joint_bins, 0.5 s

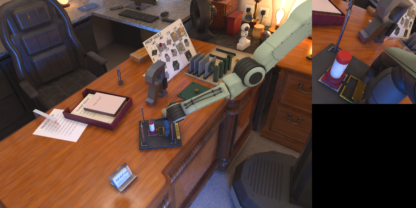R joints -39 41 34 -40 -81 113, 658 289 35, 12 3 -99, 44 -90 3, 30, tips 19 21 149, 20 86 150, 8 54 76, -14 51 67. Torso joints 728. Base. Camera 272 1117 983, 35 -68 -65, -91 -40 -8

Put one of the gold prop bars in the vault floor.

128 128 128 128 128 128 90 128 117 129 127 140 129 128 127 133 128 127 132 128 128 128 128
